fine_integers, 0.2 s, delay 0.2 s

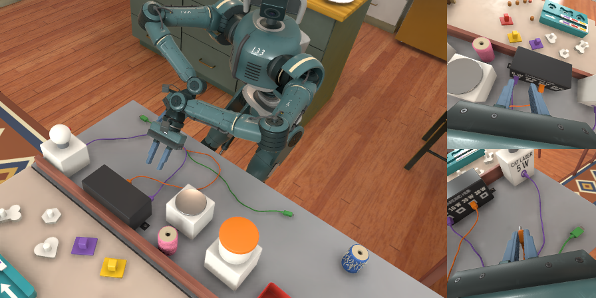R 458 -34 103, 70 -10 -71, -14 -99 0, 11. L 579 175 172, 59 27 -76, 43 -91 1, 31. Base. Camera 926 876 1097, -45 -51 -73, -82 56 12
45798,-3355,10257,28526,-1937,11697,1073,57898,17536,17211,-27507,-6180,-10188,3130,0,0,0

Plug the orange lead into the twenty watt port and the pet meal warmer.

45750,-3330,10300,28516,-1936,11712,39,57852,17551,17250,-27509,-6189,-10190,3130,-3830,3045,2115
